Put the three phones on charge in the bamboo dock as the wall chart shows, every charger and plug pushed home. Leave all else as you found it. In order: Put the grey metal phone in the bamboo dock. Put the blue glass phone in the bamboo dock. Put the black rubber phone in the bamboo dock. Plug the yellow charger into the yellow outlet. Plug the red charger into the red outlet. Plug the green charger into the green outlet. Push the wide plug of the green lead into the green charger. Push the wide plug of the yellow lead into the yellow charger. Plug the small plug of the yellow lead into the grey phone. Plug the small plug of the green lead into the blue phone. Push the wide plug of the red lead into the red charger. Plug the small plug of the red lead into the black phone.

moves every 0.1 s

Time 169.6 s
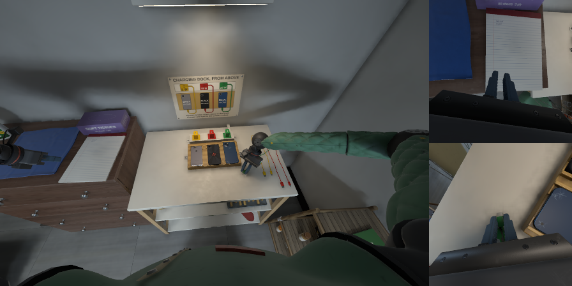C550 R542697363469589465426500567015e658592325 L334635344508588547599499484013e307531206 E494550

R494499492
R494500492500500501508
R495501494e495501505
R498501496500500500508
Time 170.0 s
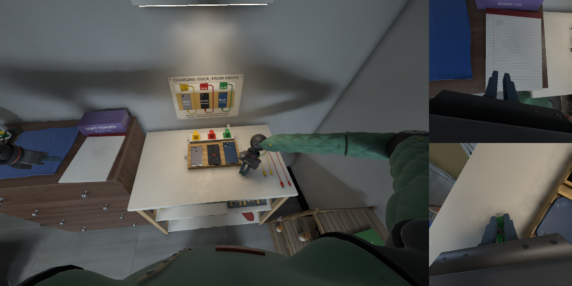C550 R540697360469588465426500567016e657592325 L334635344508588547599499484013e308531206 E494550

R500502498
hold
hold
hold
R501499499500500500490
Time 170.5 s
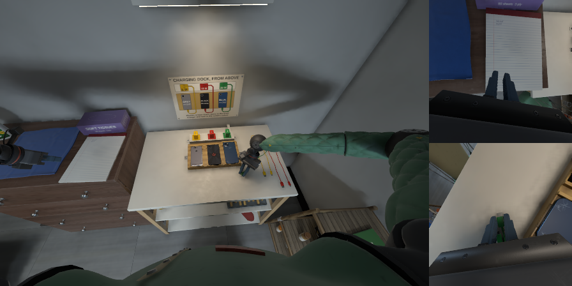C550 R540698360469588465426500567016e657592326 L334635344508588547599499484013e308531206 E494550

R501498499500500500510
R501498499500500500505
hold
hold
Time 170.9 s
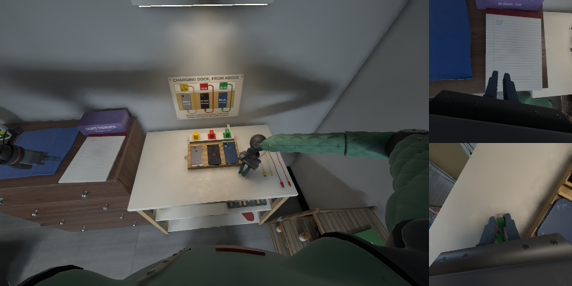C550 R540697360469588465426500567021e657592326 L334635344508588547599499484013e307531206 E494550

hold
R502499502
R504498503
R504498502
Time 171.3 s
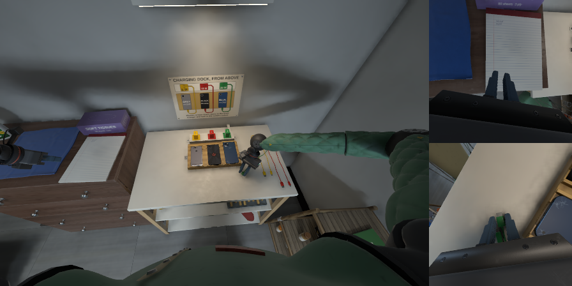C550 R541697361469588465426500567021e657592326 L334635344508588547599499484013e308531206 E494550

hold
hold
R501499499500500500479
hold
hold
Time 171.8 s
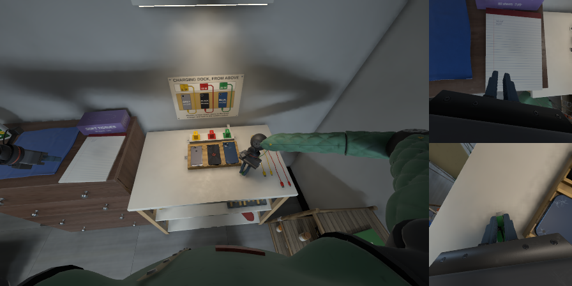C550 R541697361469588465426500567015e657592325 L334635344508588547599499484013e307531206 E494550

hold
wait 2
R501500499500500500509
hold
R500501499
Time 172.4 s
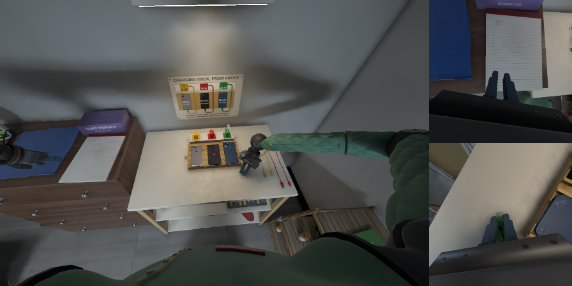C550 R541697361469588465426500567015e657592325 L334635344508588547599499484013e307531206 E494550

hold
R501502500
hold
R501501499500500500509
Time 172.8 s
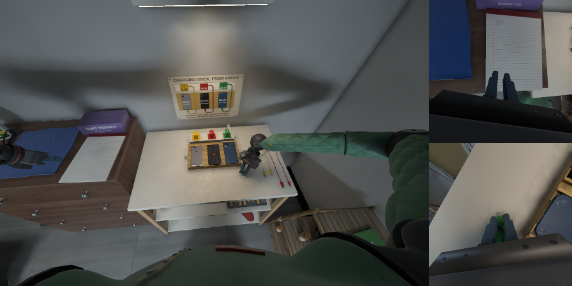C550 R541698361469588465426500567016e657592326 L334635344508588547599499484013e308531206 E494550

hold
hold
R501501499501500500490
hold
R501500499
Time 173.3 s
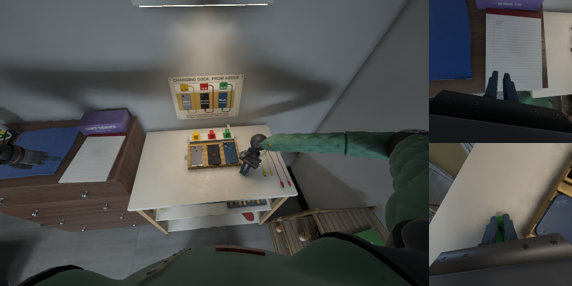C550 R541698361469589466426500567015e657592326 L334635344508588547599499484013e307531206 E494550

hold
hold
R501492499
R500483499500501500500
R500476501502507498500
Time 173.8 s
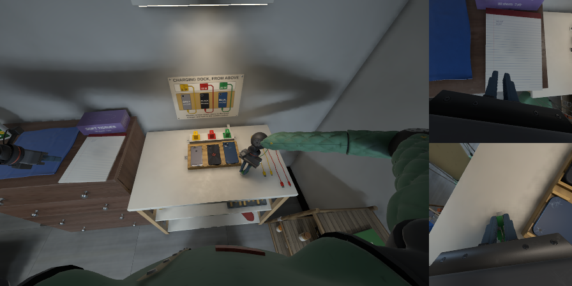C550 R541694361469589466427500568015e658591325 L334635344508588547599499484013e307531206 E494550

R500475504504514495500
R499476507505521493500
R498481508506525492500
R498483510506528490500
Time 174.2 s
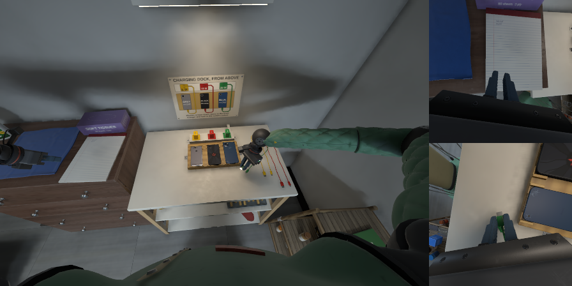C550 R540685364471594483453501588015e662586323 L334635344508588547599499484013e307531206 E494550

R498483511505529489500e497494507
R498483511504529489500e492496511
R498484511503529489500e489499513
R498484512501530488500e486501516
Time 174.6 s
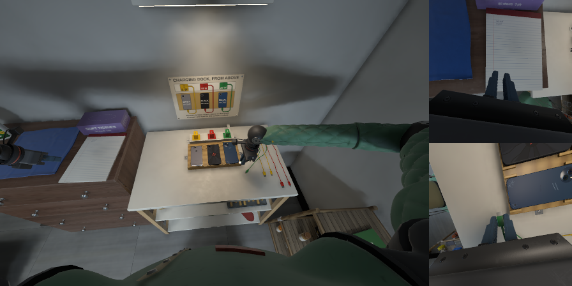C550 R539678369483599498494501600015e660584326 L334635344508588547599499484013e307531206 E494550

R498484512500529488500e482502519
R497485512499529488500e480503521
R498486513498529488500e478503522
R498487514496529489500e476502523
